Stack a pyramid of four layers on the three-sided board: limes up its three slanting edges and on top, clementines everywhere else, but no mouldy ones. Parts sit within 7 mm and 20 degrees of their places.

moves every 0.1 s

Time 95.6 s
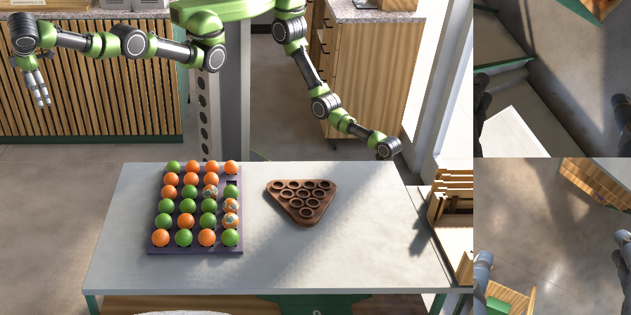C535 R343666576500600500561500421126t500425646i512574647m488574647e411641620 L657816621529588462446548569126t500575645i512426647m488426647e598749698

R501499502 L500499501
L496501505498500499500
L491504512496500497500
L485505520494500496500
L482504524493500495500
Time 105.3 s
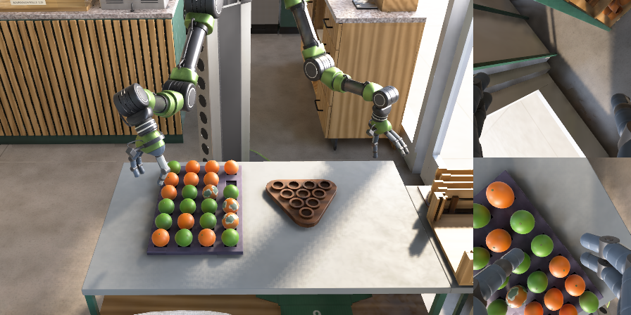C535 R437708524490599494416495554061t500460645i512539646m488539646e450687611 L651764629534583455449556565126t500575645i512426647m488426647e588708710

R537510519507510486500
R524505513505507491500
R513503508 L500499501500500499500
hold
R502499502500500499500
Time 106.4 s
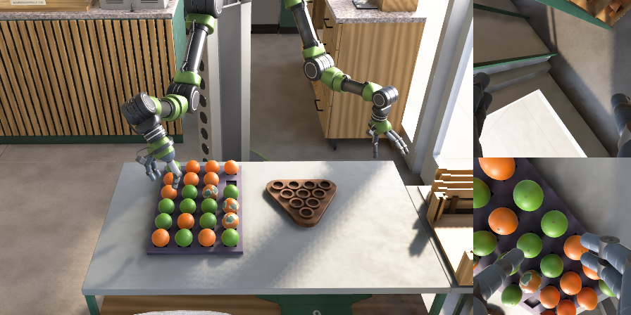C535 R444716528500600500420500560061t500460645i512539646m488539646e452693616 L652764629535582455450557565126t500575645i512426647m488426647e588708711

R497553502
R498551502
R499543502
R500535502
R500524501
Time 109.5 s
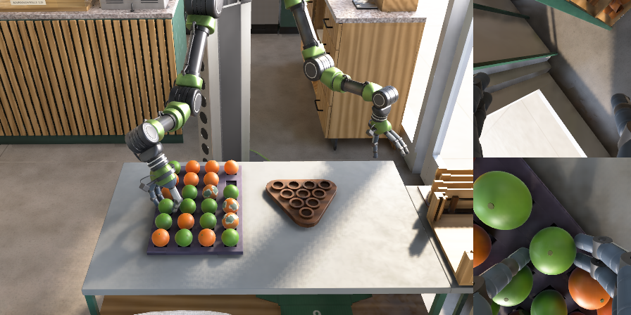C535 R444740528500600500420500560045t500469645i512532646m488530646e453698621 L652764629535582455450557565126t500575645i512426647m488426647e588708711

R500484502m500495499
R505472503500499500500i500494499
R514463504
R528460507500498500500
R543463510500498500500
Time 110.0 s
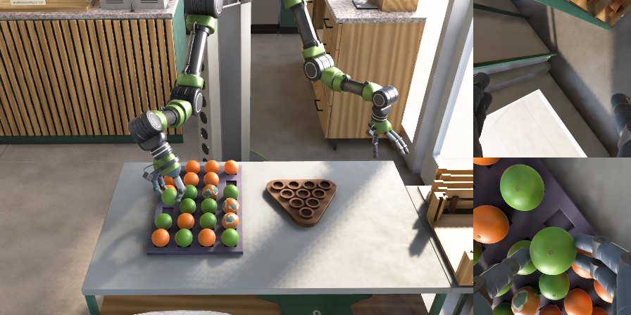C535 R447730529500600500419500559045t500469645i512531646m488530646e455698620 L651764629535582455450557565126t500575645i512426647m488426647e588708711

R556471513500498500500
R564479515500498500500
R568485516500497499500
R570490517
R570494517501497499500
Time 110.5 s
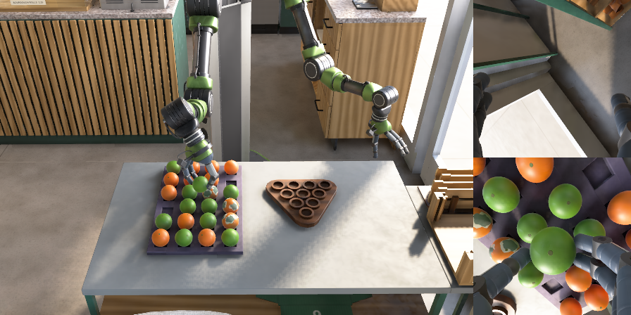C535 R474722534500600499417500556045t500469645i512531646m488530646e465701623 L652764629535582455450557565126t500575645i512426647m488426647e588708711

R571496517
R571497516500497500500
R571496516
R571497516500497500500
R570497517
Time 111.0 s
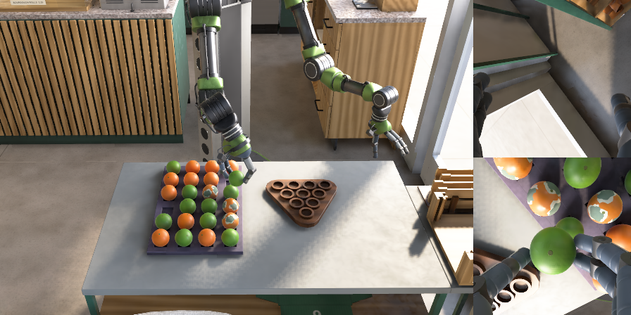C535 R500721539500600500416500554045t500469645i512531646m488530646e477704626 L652764629535582455450557565126t500575645i512426647m488426647e588708711

R570497517500498499500
R570497517500498499500
R571496516500497500500
R571496516500497500500
R571497516
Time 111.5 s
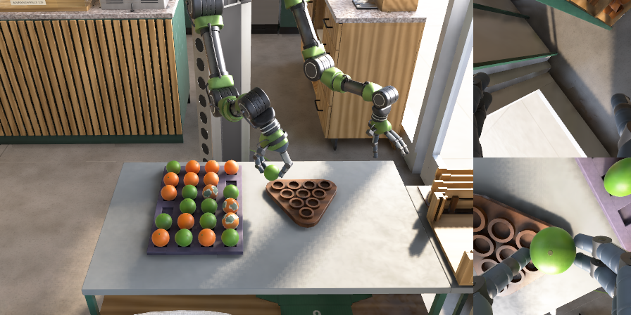C535 R530720546500600500414500550045t500469645i512531646m488530646e488703627 L652764629535582455450557565126t500575645i512426647m488426647e588708711

R570498517500498499500
R570499517499498499500
R570499517499497499500
R568501516
R564502515500497500500
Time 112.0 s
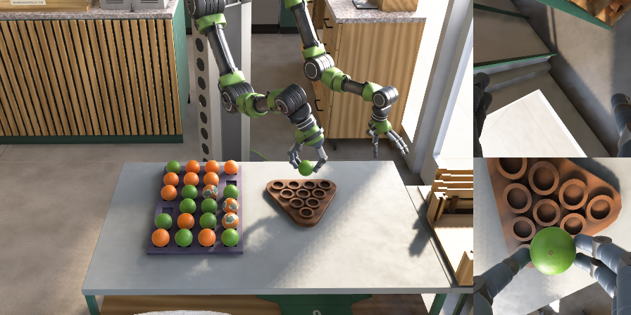C535 R556720551500600500412500548045t500469645i512531646m488530646e501700628 L652764629535582455450557565126t500575645i512426647m488426647e588708711

R557505513
R547507511500498500500
R533506509 L499499501
R519504506
R508501503
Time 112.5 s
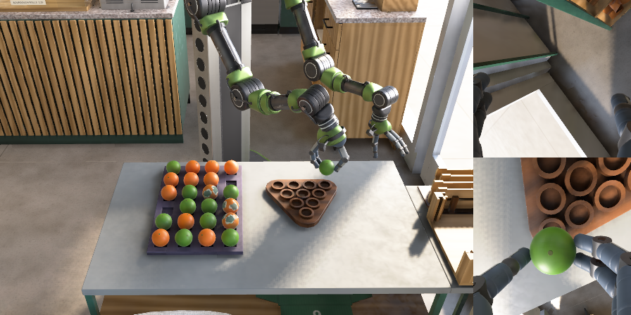C535 R574723555500600500411500546045t500469645i512531646m488530646e509696628 L652765629535582455450557565126t500575645i512426647m488426647e588709711

hold
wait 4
R498499500
hold
hold
hold
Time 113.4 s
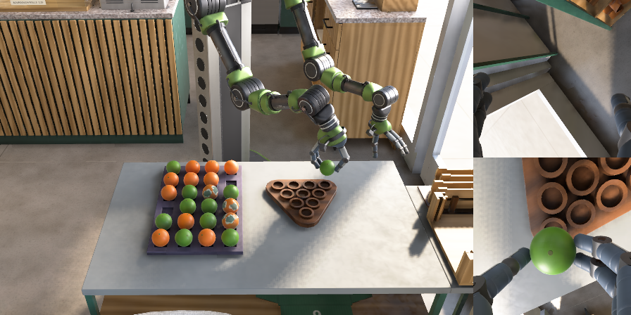C535 R574723555500600500411500546045t500469645i512531646m488530646e510696628 L652764629535582455450557565126t500575645i512426647m488426647e588709711

hold
R500513502
R500526503
R500534504
R500532503
R500524502499499500500
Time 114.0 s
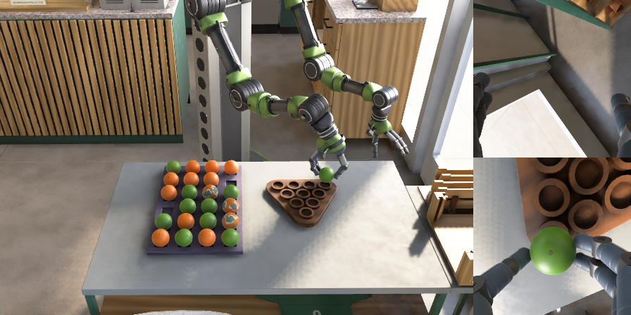C535 R574730555500600500411500546045t500469645i512531646m488530646e508698630 L652764629535582455450557565126t500575645i512426647m488426647e588709711

R500515501
R500507501
hold
R499500501
hold
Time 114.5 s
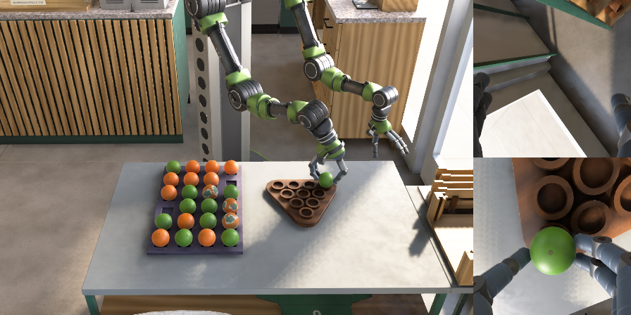C535 R574736555500600500411500545045t500469645i512531646m488530646e508699631 L652764629535582455450557565126t500575645i512426647m488426647e588709711

hold
Rt500503500i500497500m500498500
R499497501t500499500i500499500m500499500
R498492501t500499500i500502500m500502500
R495487502500501500500t500497500i500503500m500503500
R491477503500503500500t500497500i500504500m500504500
R485469505500506500500t500493500i500506500m500507500
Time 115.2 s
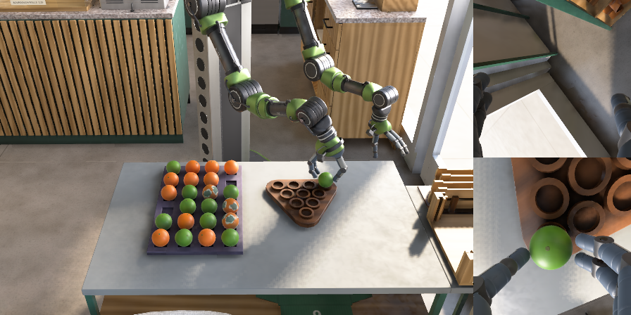C535 R573733556500600500411500546050t500466645i512534647m488533646e507699631 L652764629535582455450557565126t500575645i512426647m488426647e588709711

R473463508500508500500
R461462512501509500500
R448469516501509500500
R439477518501509500500
R434488520500509500500
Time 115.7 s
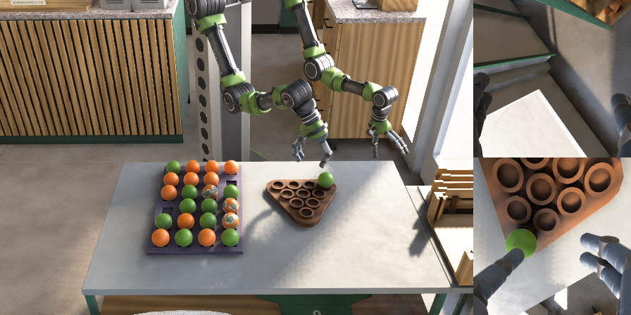C535 R560721559500600500416501555061t500461645i512538647m488538646e501704634 L652764629535582455450557565126t500575645i512426647m488426647e588709711

R432495520500509500500
R431501521501509500500
R431505521501509501500
R431507520501509501500
R432509520500509501500
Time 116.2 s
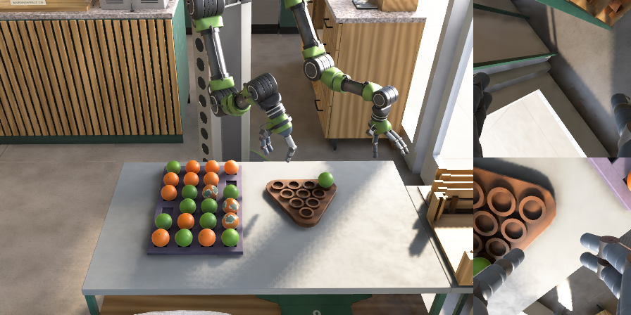C535 R531720568501600500425501566061t500460645i512539647m488538646e487713644 L652764629535582455450557565126t500575645i512426647m488426647e588708711

R432510520500509501500
R433511521500509500500
R436511520501510500500
R441512518501509500500
R450512515500508501500
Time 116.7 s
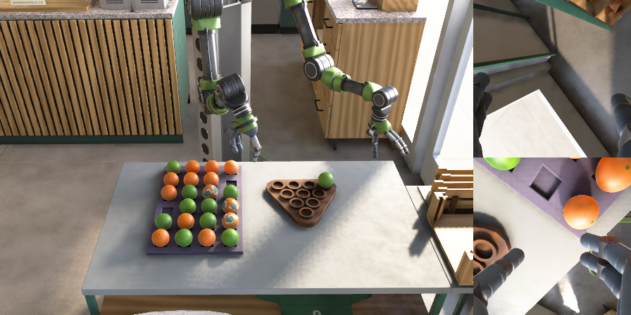C535 R505724575501600500434501575061t500460645i512539647m488538646e476718657 L651764629535582455450557565126t500575645i512426647m488426647e588708711

R460511512500507501500
R474507508
hold
R495501503
hold
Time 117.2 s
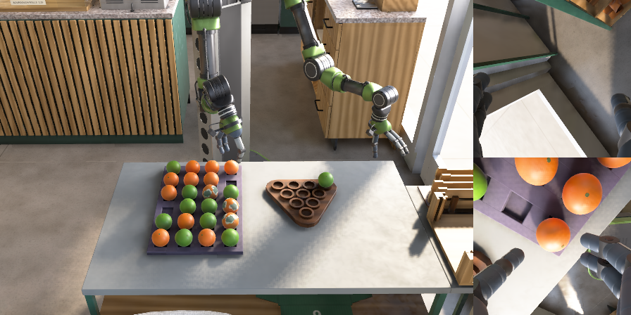C535 R495727578501600500438500579061t500460645i512539647m488538646e473720663 L651764629535582455450557565126t500575645i512426647m488426647e588708711

hold
hold
R500512501
R500525501
R500532501
R500531501
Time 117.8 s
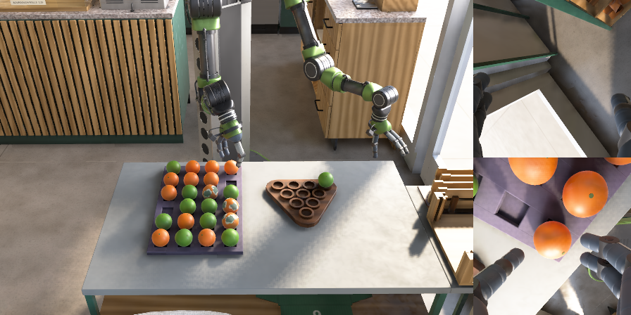C535 R495733578500600500439500579061t500460645i512539647m488538646e473720666 L651764629535582455450557565126t500575645i512426647m488426647e588708711

R500524501
R500517501
hold
hold
hold
